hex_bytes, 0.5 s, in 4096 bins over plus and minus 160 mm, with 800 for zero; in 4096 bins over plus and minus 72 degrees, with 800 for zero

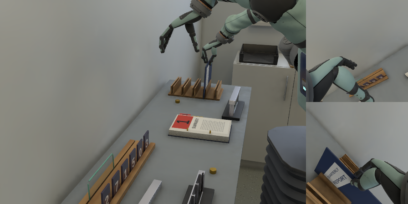R 258 422 1623, 0 100 0, -96 0 29, 0, tips 13 33 104, 18 42 105, 3 43 104. L 80 228 1042, 0 100 0, 100 0 -3, 81, tips 13 10 103, 18 -89 104, 3 -90 105. Base. Camera 571, 0 35 94, 100 -1 0

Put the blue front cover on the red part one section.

8C186C48884585C85CFFF800800800800800800800800800800800800800800800000800800800800800800800800800800800800
